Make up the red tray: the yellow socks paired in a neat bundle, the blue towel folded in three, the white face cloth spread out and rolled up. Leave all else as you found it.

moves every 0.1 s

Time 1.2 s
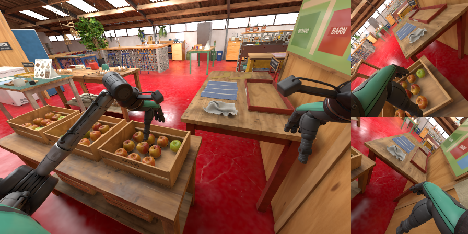C531 R573563315500600499540501592096t515488623i521606624m504606625r487607622l472604602e604566239 L476571354500600501460500408096t515512623i521394624m504394625r488393622l472396602e406572296 E523524

hold
E510501
E535504
E569508
E602512
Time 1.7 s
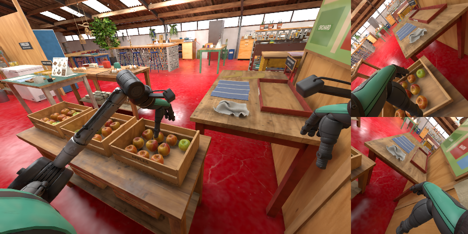C531 R582562306500600499550501587096t515488623i521606624m504606625r487607622l472604602e605566228 L490571356500600501450500413096t515512623i521394624m504394625r488393622l472396602e414572305 E530524

E622514
E624515
E607513
E573509
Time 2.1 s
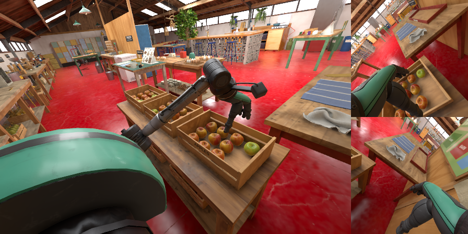C532 R611562257500600499585501553096t515488623i521606624m504606625r487607622l472604602e593566178 L553571345500600500415500447096t515512623i521394624m504394625r488393622l472396602e462572336 E558528

hold
hold
hold
hold
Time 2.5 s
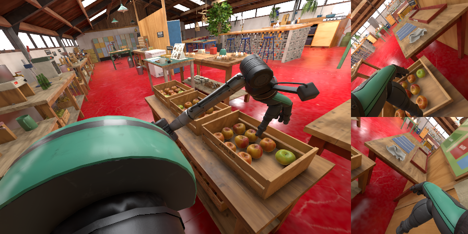C532 R614562242499600499591501541096t515488623i521606624m504606625r487607622l472604602e585566165 L568571336500600500409500460096t515512623i521394624m504394625r488393622l472396602e478572340 E566529

hold
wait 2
R499495500e498499503 L499495500e499496500
R499486499e495495507 L499486500e499487499
R499478499500500499500e492489509 L499478500500500499500e498479498
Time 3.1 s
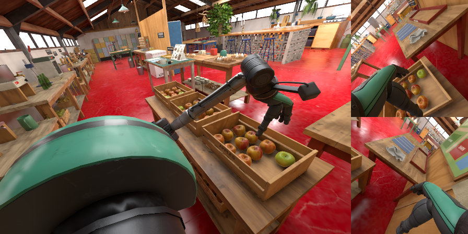C531 R615561242500600499591501541096t515488623i521606624m504606625r487607622l472604602e585568167 L569570337500600500408500460096t515512623i521394624m504394625r488393622l472396602e479572341 E566529

R499476499e490486509 L499476499e498477497
R499481500500500500500e489487507 L500481499e498478496
R501489501e490493507 L501489500500500501500e498484497
R502498500e493501506 L501498500e499494498
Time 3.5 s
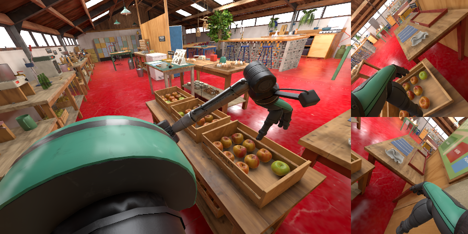C531 R619563244500600500591500541096t515488623i521606624m504606625r487607622l472604602e585572172 L573572338500600500408500460096t515512623i521394624m504394625r488393622l472396602e482572341 E566529

hold
hold
hold
hold
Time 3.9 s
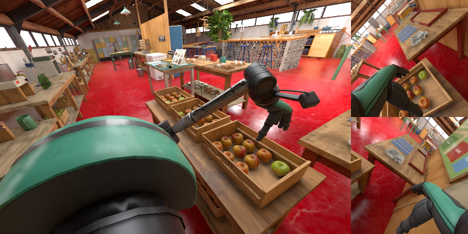C531 R618564243500600499591501541096t515488623i521606624m504606625r487607622l472604602e584573173 L573573338500600500408500460096t515512623i521394624m504394625r488393622l472396602e482572341 E566529

R499499500 B501503500
B506512500
B513526499
B517535499
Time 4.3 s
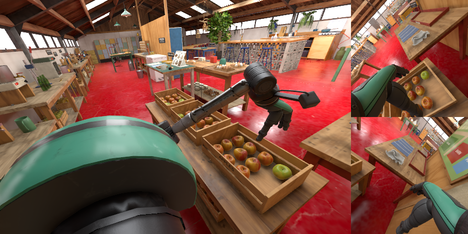C530 R618564244500600500591500540096t515488623i521606624m504606625r487607622l472604602e584573173 L573572339500600501408501460096t515512623i521394624m504394625r488393622l472396602e482573341 E566529

B517536499
B513526500
B506512500
B500502500
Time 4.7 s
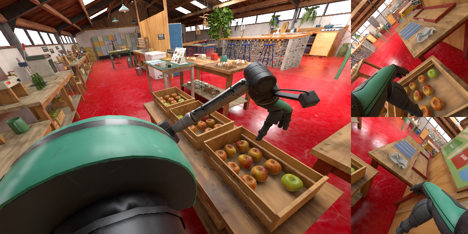C531 R618564243500600498591501541096t515488623i521606624m504606625r487607622l472604602e584572171 L573573338500600499408500460096t515512623i521394624m504394625r487393622l472396602e482572339 E566529

B498502500
B499506500
B500511500
B500515500
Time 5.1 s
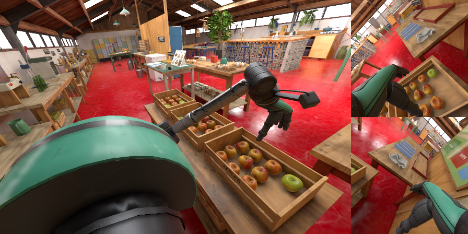C531 R618564243500600500591500541096t515488623i521606624m504606625r487607622l472604602e584573172 L573572338500600501408500460096t515512623i521394624m504394625r488393622l472396602e482572340 E566529

L500501503 B500518500
B500520500
B500522500
B499525500
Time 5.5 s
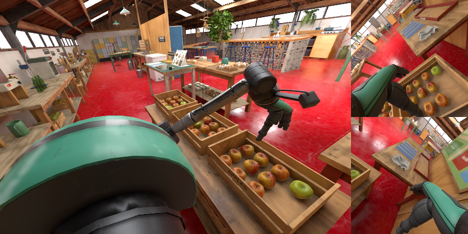C531 R618564244500600500591500541096t515488623i521606624m504606625r487607622l472604602e585573172 L573572338500600501408500460096t515512623i521394624m504394625r488393622l472396602e482572341 E566529

B499527500
B500530500
B500533500
B499536500
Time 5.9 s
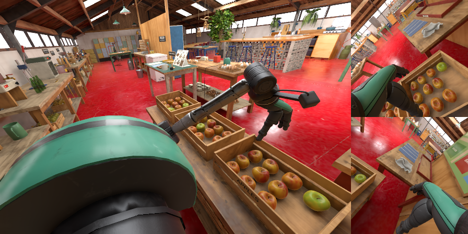C531 R618564244500600500591500541096t515488623i521606624m504606625r487607622l472604602e585573171 L573572338500600501408500460096t515512623i521394624m504394625r488393622l472396602e482572340 E566529

B499539500
B499541500
B499543500
B499545500
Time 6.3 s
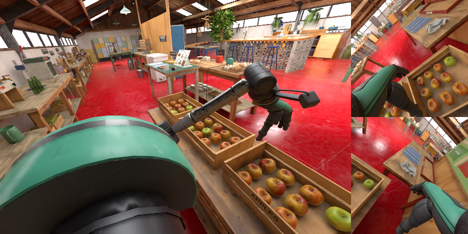C531 R618564243500600499591500541096t515488623i521606624m504606625r487607622l472604602e585573171 L573572338500600500408500460096t515512623i521394624m504394625r488393622l472396602e483572339 E566529

B499548500
B499550500
B499552500
B499554500
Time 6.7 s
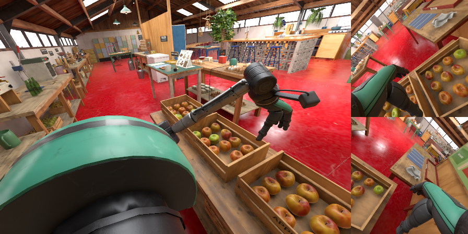C531 R618564243500600499591500541096t515488623i521606624m504606625r487607622l472604602e585573170 L573572338500600500408500460096t515512623i521394624m504394625r488393622l472396602e483572339 E566529

B499556500
B499557500
B499558500
B499560500
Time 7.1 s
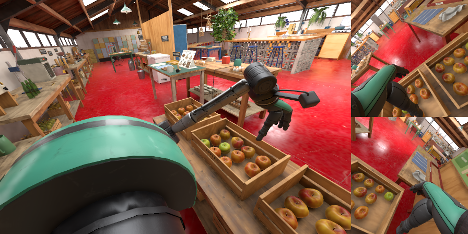C531 R618564243500600499591500541096t515488623i521606624m504606625r487607622l472604602e585573170 L573572338500600500408500460096t515512623i521394624m504394625r488393622l472396602e483572338 E566529

B499562500
B499563500
B499563500
B499564500
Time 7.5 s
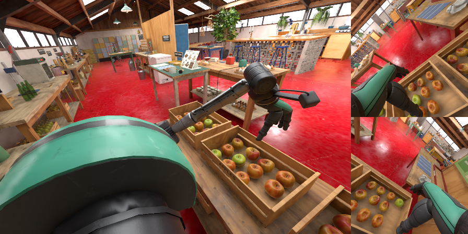C531 R618564243500600499591500541096t515488623i521606624m504606625r487607622l472604602e586573170 L573572338500600500408500460096t515512623i521394624m504394625r488393622l472396602e483572338 E566529

B499566500
B499567500
B499567500
B498567500
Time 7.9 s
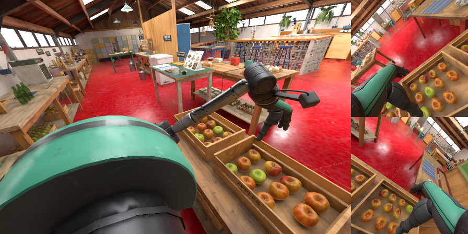C531 R618564243500600499591500541096t515488623i521606624m504606625r487607622l472604602e586573169 L573573338500600500408500460096t515512623i521394624m504394625r488393622l472396602e483572338 E566529

B498567500
B499567499
B499567499
B499568500
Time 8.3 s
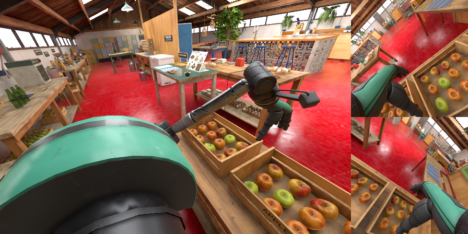C531 R618564243500600499591500541096t515488623i521606624m504606625r487607622l472604602e586573170 L573572338500600500408500460096t515512623i521394624m504394625r488393622l472396602e483572338 E566529

B499568501
B499567500
B498566500
B498566500
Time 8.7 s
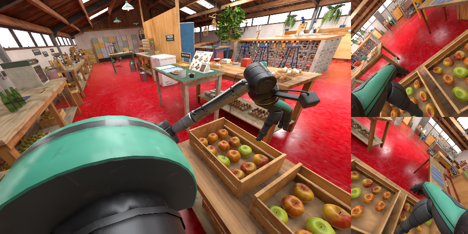C531 R618564243500600499591500541096t515488623i521606624m504606625r487607622l472604602e586573170 L573573338500600500408500460096t515512623i521394624m504394625r488393622l472396602e483572338 E566529

B499565500
B499564500
B499563500
B499562500
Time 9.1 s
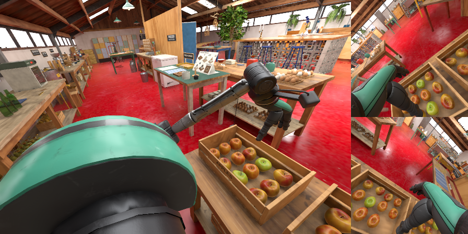C531 R618564243500600499591500541096t515488623i521606624m504606625r487607622l472604602e585573170 L573573338500600500408500460096t515512623i521394624m504394625r488393622l472396602e483572338 E566529

B499561500
B499559500
B499558500
B499556500
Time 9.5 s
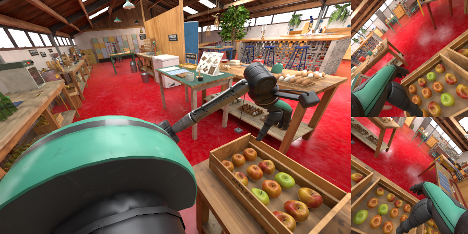C531 R618564243500600499591500541096t515488623i521606624m504606625r487607622l472604602e585573170 L573572338500600500408500460096t515512623i521394624m504394625r488393622l472396602e483572338 E566529

B499555500
B499552499
B499551499
B499548500
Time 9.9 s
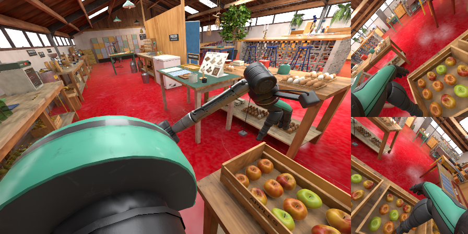C531 R618564243500600499591500541096t515488623i521606624m504606625r487607622l472604602e585573170 L573572338500600500408500460096t515512623i521394624m504394625r488393622l472396602e483572339 E566529

B499547500
B499544500
B499542500
B499539500
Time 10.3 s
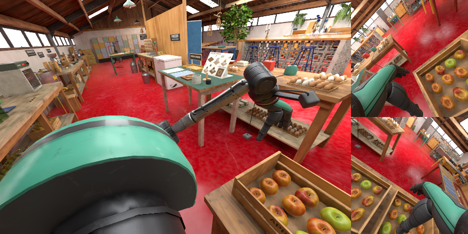C531 R618563243500600499591500541096t515488623i521606624m504606625r487607622l472604602e585573171 L573573338500600500408500460096t515512623i521394624m504394625r488393622l472396602e483572339 E566529

B499537500
B500534500
B500532500
B500529500
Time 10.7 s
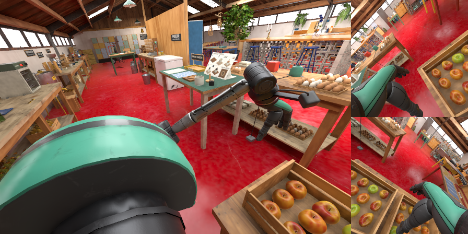C531 R618564243500600499591500541096t515488623i521606624m504606625r487607622l472604602e585573171 L573572338500600500408500460096t515512623i521394624m504394625r488393622l472396602e482572339 E566529

B499527500
B499523500
B499521500
B500518500
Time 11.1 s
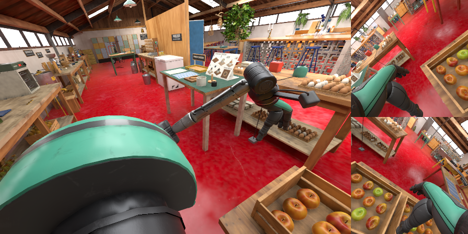C531 R618563243500600499591500541096t515488623i521606624m504606625r487607622l472604602e585573172 L573572338500600500408500460096t515512623i521394624m504394625r488393622l472396602e482572340 E566529

B500515500
B500511500
B500509500
B500506500
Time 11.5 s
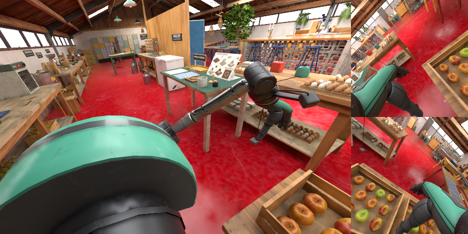C531 R618564243500600499591500541096t515488623i521606624m504606625r487607622l472604602e584573172 L573572338500600500408500460096t515512623i521394624m504394625r488393622l472396602e482572341 E566529

hold
B500503500
B500508500
B500516500
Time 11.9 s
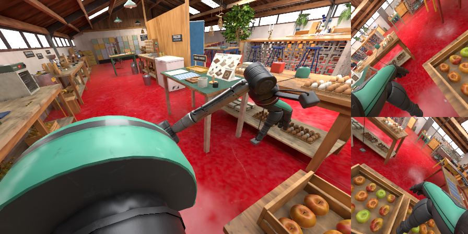C531 R618564244500600500591500541096t515488623i521606624m504606625r487607622l472604602e584573173 L573572338500600501408500460096t515512623i521394624m504394625r488393622l472396602e482572341 E566529

B499523500
B499531500
B499538500
B499544500
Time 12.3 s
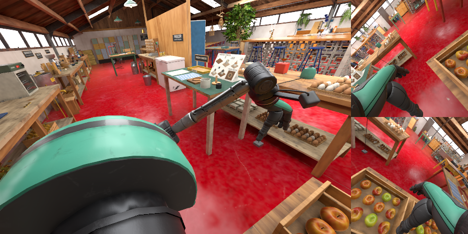C531 R618564244500600500591500541096t515488623i521606624m504606625r487607622l472604602e585573171 L573572338500600501408500460096t515512623i521394624m504394625r488393622l472396602e483572339 E566529

B499548500
B499552500
B499556499
B499559499
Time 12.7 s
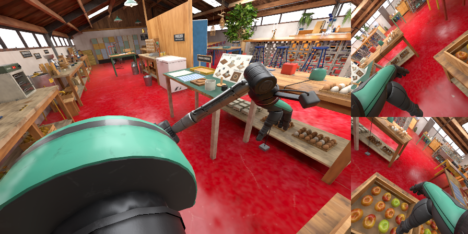C531 R618564243500600500591500541096t515488623i521606624m504606625r487607622l472604602e585573170 L573572338500600501408500460096t515512623i521394624m504394625r488393622l472396602e483572338 E566529

B499561500
B499562500
B499561500
B499560500
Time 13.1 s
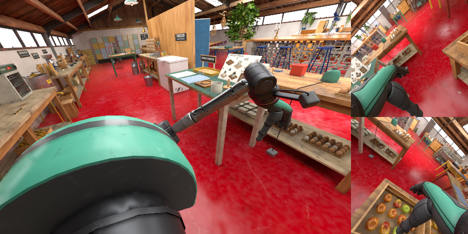C531 R618563243500600499591500541096t515488623i521606624m504606625r487607622l472604602e586573170 L573573338500600500408500460096t515512623i521394624m504394625r488393622l472396602e483572338 E566529

B499558500
B499555499
B499550499
B499546500
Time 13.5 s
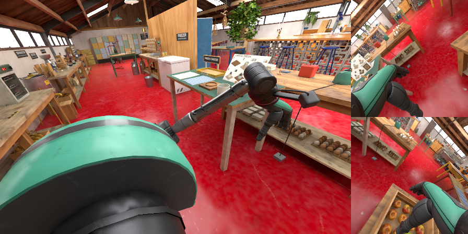C531 R618563243500600499591500541096t515488623i521606624m504606625r487607622l472604602e585573170 L573573338500600500408500460096t515512623i521394624m504394625r488393622l472396602e483572338 E566529

B499540500
B499534500
B499527500
B500520500
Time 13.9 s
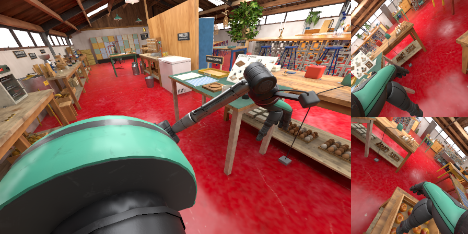C531 R618563243500600499591500541096t515488623i521606624m504606625r487607622l472604602e585573171 L573573338500600500408500460096t515512623i521394624m504394625r488393622l472396602e482572339 E566529

B500512500
B500506500
B503506500
B509512500
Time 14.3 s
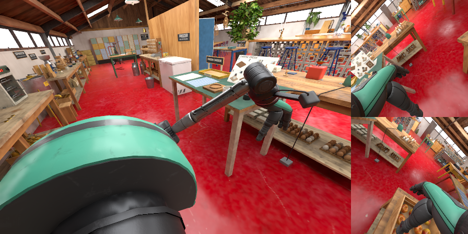C531 R618563244500600500591500541096t515488623i521606624m504606625r487607622l472604602e584573173 L573572339500600501408501460096t515512623i521394624m504394625r488393622l472396602e482572341 E566529

B516522501
B523532501
B528540501
B533546501
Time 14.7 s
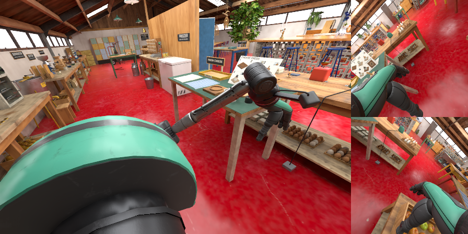C531 R618564243500600500591500541096t515488623i521606624m504606625r487607622l472604602e584573170 L573573338500600501408500460096t515512623i521394624m504394625r488393622l472396602e481572338 E566529

B536550501
B539553501
B540556501
B540557501
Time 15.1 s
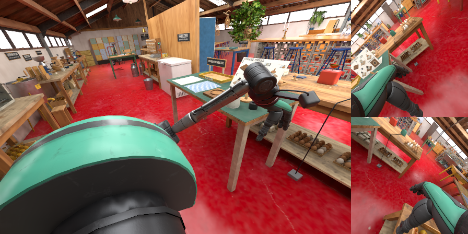C531 R618564244500600500591500541096t515488623i521606624m504606625r487607622l472604602e583573170 L573572338500600501408500460096t515512623i521394624m504394625r488393622l472396602e481572338 E566529

B539556501
B538553501
B535549501
B531544501
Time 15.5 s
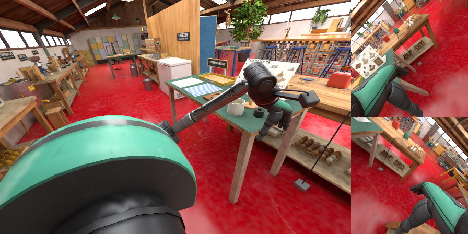C531 R618564243500600499591501541096t515488623i521606624m504606625r487607622l472604602e583573169 L573573338500600500408500460096t515512623i521394624m504394625r488393622l472396602e481572338 E566529

B527537501
B522530501
B515521500
B508512500
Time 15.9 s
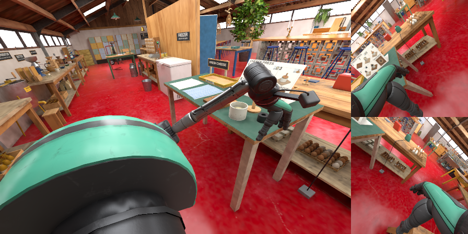C531 R618564243500600499591501541096t515488623i521606624m504606625r487607622l472604602e584573171 L573573338500600500408500460096t515512623i521394624m504394625r488393622l472396602e481572339 E566529

hold
hold
hold
hold
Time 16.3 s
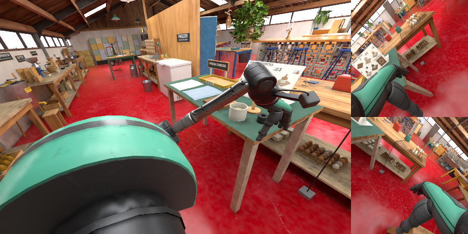C531 R618563244500600500591500541096t515488623i521606624m504606625r487607622l472604602e584573174 L573572338500600501408501460096t515512623i521394624m504394625r488393622l472396602e482572342 E566529

hold
hold
hold
hold
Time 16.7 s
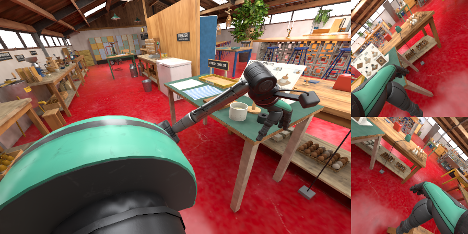C531 R618564243500600499591500541096t515488623i521606624m504606625r487607622l472604602e584573173 L573573338500600500408500460096t515512623i521394624m504394625r488393622l472396602e482572341 E566529

E499500
E487503
E461510
E427519
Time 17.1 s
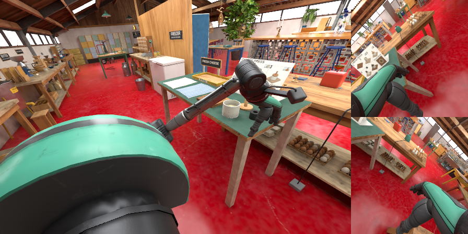C532 R617563253500600499588500548096t515488623i521606624m504606625r487607622l472604602e588572180 L564572344500600500412500453096t515512623i521394624m504394625r488393622l472396602e473572339 E561530

E394528
E368535
E353538
E350539
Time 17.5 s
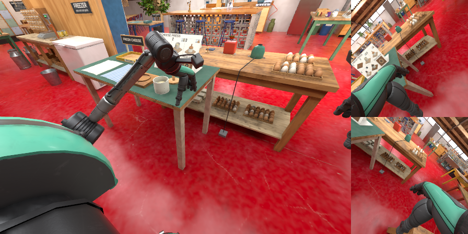C543 R587559311500600499551500586096t515488623i521606624m504606625r487607622l472604602e600568234 L495568363500600500448500414096t515512623i521394624m504394625r488393622l472396602e419568312 E531538

E360537
E381531
E413523
hold
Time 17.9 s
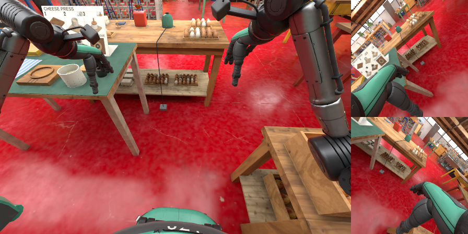C551 R538556344500600500506500600096t515488623i521606624m504606625r487607622l472604602e586565282 L433565347500600500494500400096t515512623i521394624m504394625r488393622l472396602e389565267 E503545

hold
hold
hold
hold
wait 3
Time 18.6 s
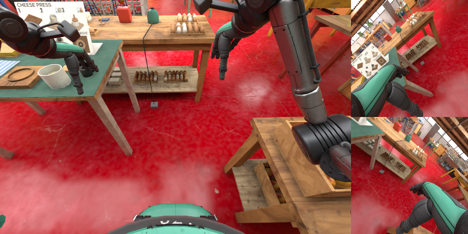C551 R533556346500600500501500600096t515488623i521606624m504606625r487607622l472604602e583565286 L428565344500600500499500400096t515512623i521394624m504394625r488393622l472396602e387565262 E500546

B502500500
B504501499
B506501498
B508501498
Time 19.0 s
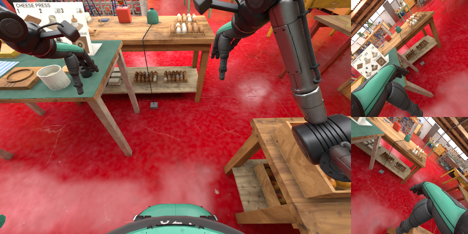C551 R533556346500600500501500600096t515488623i521606624m504606625r487607622l472604602e583565286 L428565344500600500499500400096t515512623i521394624m504394625r488393622l472396602e387565262 E500546

B511501498
B513502497
B515503496
B517503496
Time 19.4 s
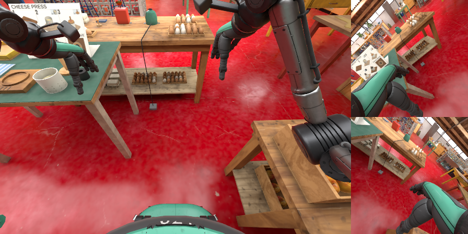C551 R533556346500600500501500600096t515488623i521606624m504606625r487607622l472604602e583565285 L428565344500600500499500400096t515512623i521394624m504394625r488393622l472396602e387565261 E500546

B520503495
B522503495
B524504494
B526504494
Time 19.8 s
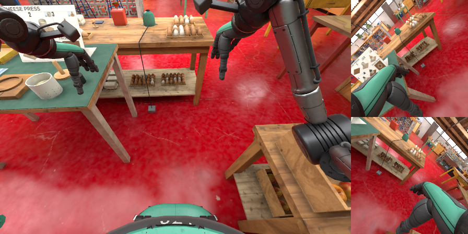C551 R533556346500600500501500600096t515488623i521606624m504606625r487607622l472604602e583565285 L428565344500600500499500400096t515512623i521394624m504394625r488393622l472396602e387565260 E500546

B528504493
B530504493
B531505493
B533505492
